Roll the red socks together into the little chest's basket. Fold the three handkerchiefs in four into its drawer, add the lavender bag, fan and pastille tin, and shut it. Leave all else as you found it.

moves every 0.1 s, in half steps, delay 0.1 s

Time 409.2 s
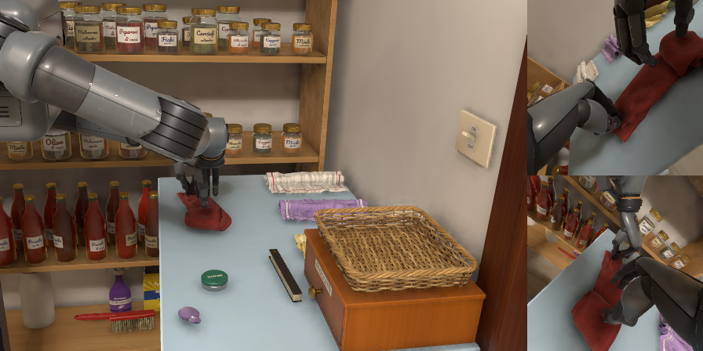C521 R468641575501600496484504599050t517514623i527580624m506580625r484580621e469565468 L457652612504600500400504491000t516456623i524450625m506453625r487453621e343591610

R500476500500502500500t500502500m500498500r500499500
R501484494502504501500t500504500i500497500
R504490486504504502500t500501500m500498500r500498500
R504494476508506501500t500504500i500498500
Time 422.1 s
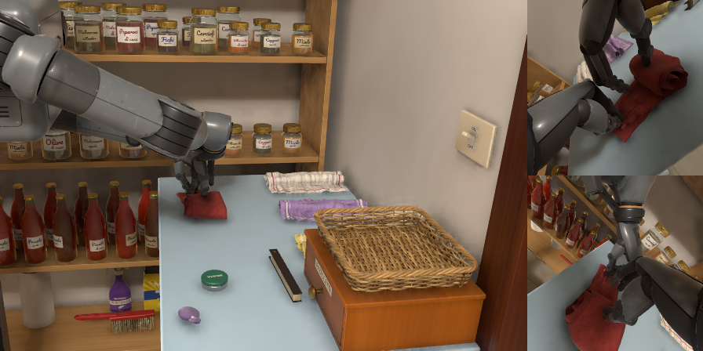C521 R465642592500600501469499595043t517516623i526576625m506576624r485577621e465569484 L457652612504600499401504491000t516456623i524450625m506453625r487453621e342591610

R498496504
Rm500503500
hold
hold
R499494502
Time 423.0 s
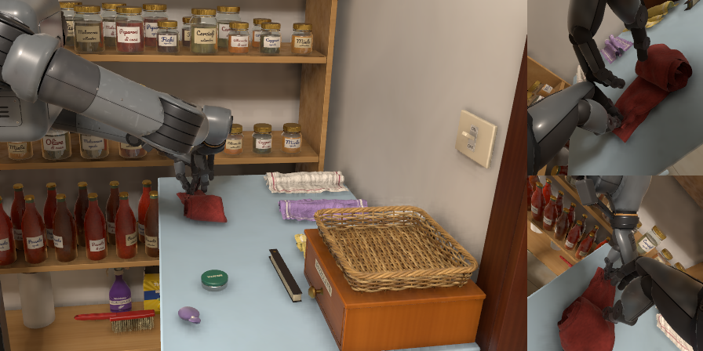C521 R465638592500600501469499595045t517516623i526576625m506579624r485577621e466568484 L457652612504600499400504491000t516456623i524450625m506453625r487453621e343591610

R500480500497502501500m500498500
R500482500
R503486499498502499500
R502490495500502500500m500499500
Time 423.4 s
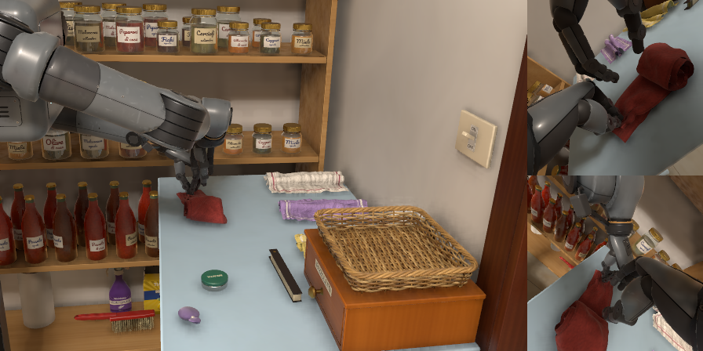C521 R465634592500600500470500595044t517516623i526576625m506578625r485577621e467566483 L457652612504600500400504491000t516456623i524450625m506453625r487453621e343591610

R505492489504502502500
R507492479505502502500
R509494469506502501500
R509496465506502501500
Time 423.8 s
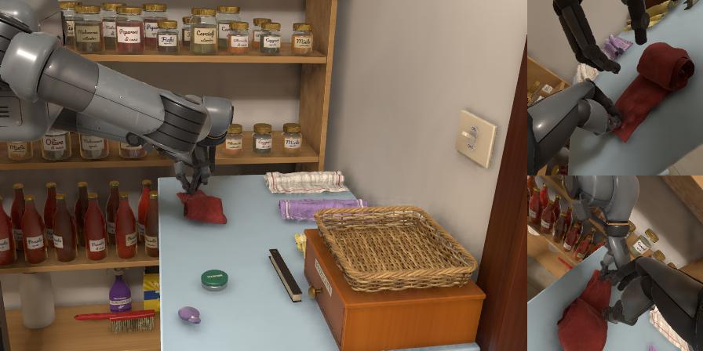C521 R466631589500600503471497596044t517516623i526576625m506577625r485577621e468566479 L457652612504600500400504491000t516456623i524450625m506453625r487453621e343591610

R511496461507502503500e506498452
R513498462507502503500
R512500464507502503500i500501500
R510502467509504504500
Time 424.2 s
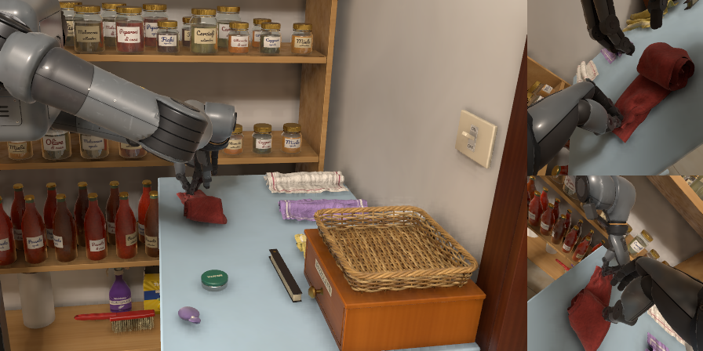C521 R468631581498600508473491596044t517516623i526576625m506577625r485577621e469566469 L457652612504600500400504491000t516456623i524450625m506453625r487453621e343591610

R510504467510504502500t500499500m500501500r500501500
R510506467510504502500
R509506469510502502500i500501500
R507506475507502503500m500501500
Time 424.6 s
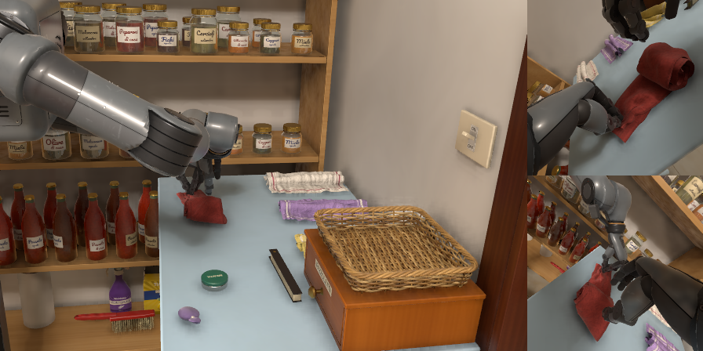C521 R470632574497599516476484596045t517516623i526577625m506578625r485578621e467568459 L457652612504600500400504491000t516456623i524450625m506453625r487453621e343591610

R506506481505502502500
R504504491504502502500
R501502498
hold
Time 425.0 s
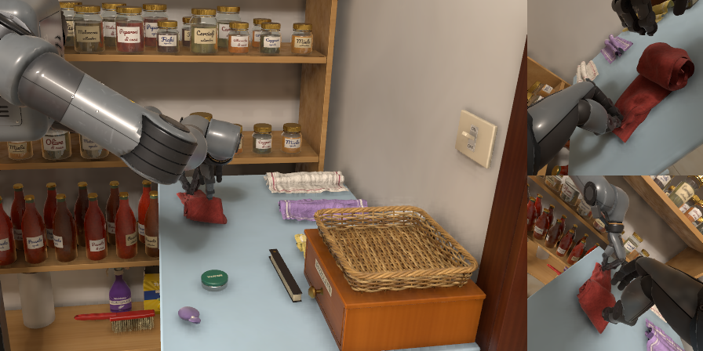C521 R471632571496598520478479595046t517516623i526578625m506578625r485578621e466569454 L457652612504600500400504491000t516456623i524450625m506453625r487453621e343591610

hold
R499506497500504500500
R495510496504510500500t500501500r500499500
R494514495506514501500i500499500m500499500
R490518493506516501500i500500501
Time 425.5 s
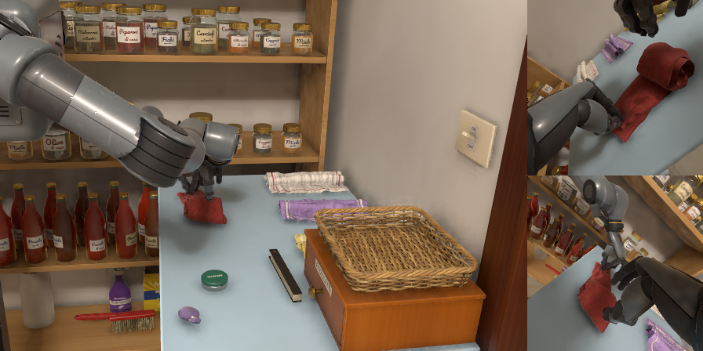C521 R471633571496598521481478596046t517516623i526578625m506578625r485578621e465570452 L457652612504600500400504491000t516456623i524450625m506453625r487453621e343591610

R490520493506518501500t500504500i500498500
R490522493506518501500t500501500m500499500r500499500
R491522496508516501500m500499500
R491524496506516501500
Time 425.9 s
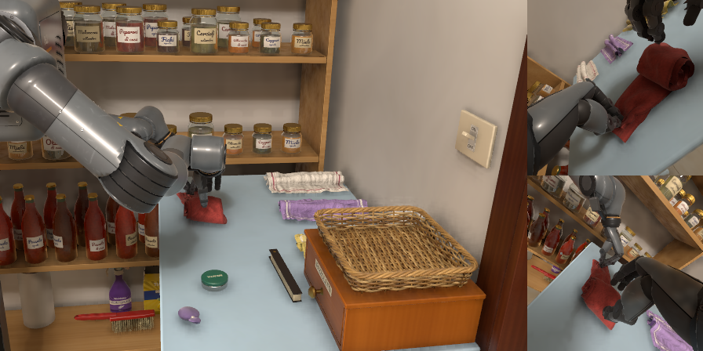C521 R469637569499597526494474596042t517518623i526577625m506577625r485577621e458579448 L457652612504600500400504491000t516456623i524450625m506453625r487453621e343591610

R494526495504514500500m500499500
R495524496504510500500
R498524499503506499500
R499524502501504498500
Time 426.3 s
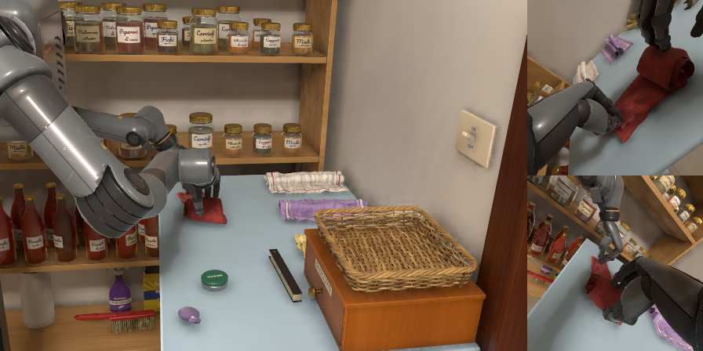C521 R468642568501595530504470595042t517517623i526576625m506576625r485577621e449588445 L457652612504600500400504491000t516455623i524450625m506453625r487453621e343591610

R500524504500504500500
R500524504500504500500
R502524505
R500522504500502500500
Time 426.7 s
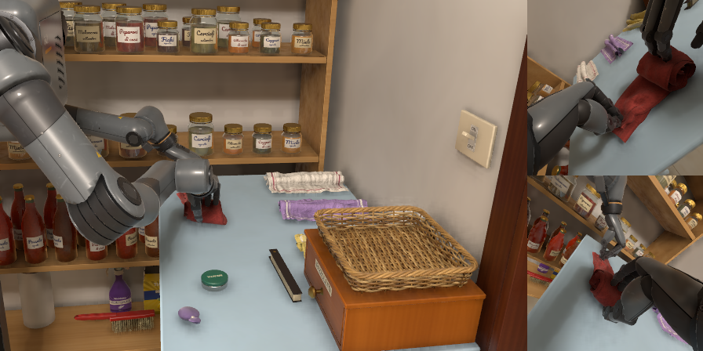C521 R468647569503595531507469595042t517517623i526576625m506576625r485577621e446592447 L457652612504600500400504491000t516455623i524450625m506453625r487453621e343591610

R501518503
R501512503
hold
hold
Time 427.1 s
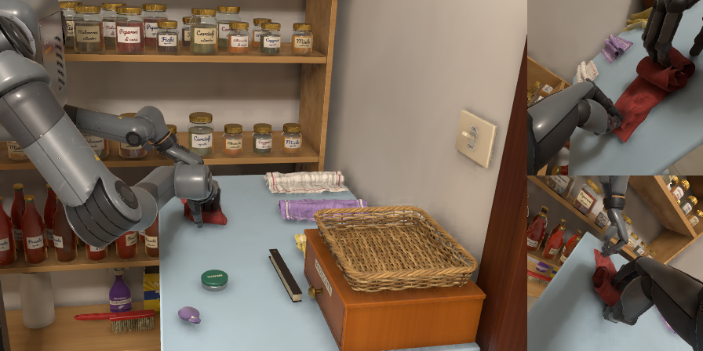C521 R468650570503595531508469595042t517517623i526576624m506576625r485577621e445593448 L457652612504600500400504491000t516455623i524450625m506453625r487453621e343591610

hold
R500508504497500501500t500501500r500495500
R501508507496500500500t500507500i500496500m500498500r501494500
R501508507496500500500t501517497i499491499m500495499
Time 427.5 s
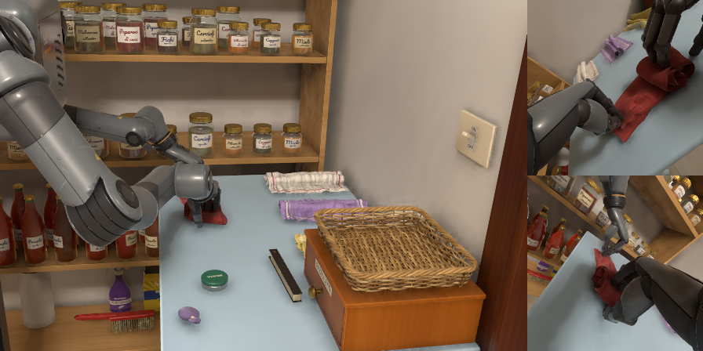C521 R468650570503596530508470595042t517518623i526576624m506576625r485574621e445593449 L457652612504600500400504491000t516455623i524450625m506453625r487453621e343591610

R502506505496500500500t502520496i499489498m500493498r500497500
R502504505496500500500t502525493i499485497m500491498r500496500
R500502504496500500500t502523492i499484496m500490498r500495500
R500502504496500500500i499486496m500491498r500495500
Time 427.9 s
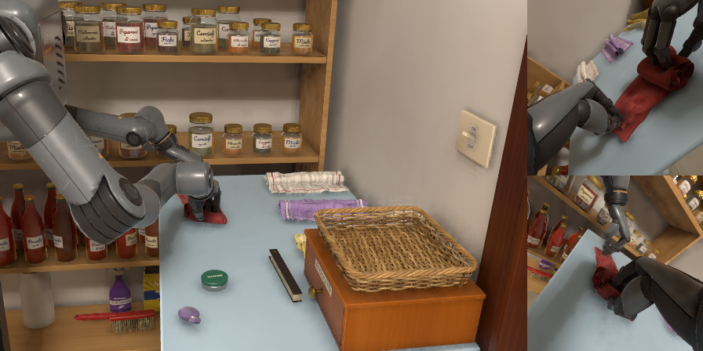C521 R468651571502596527508473596009t518541619i525564623m506568623r485569621e446593451 L457652612504600500400504491000t516455623i524450625m506453625r487453621e343591610

R500504504496500500500t502512496i499489497m500492499r501495500
R501504503t502512495i499488497m500493499r500495500 L499500502
R501504503496500500500t502513495m500493499r500495500 L499492502
R501504503t502514494i499486496m500492498r500495500 L499484502
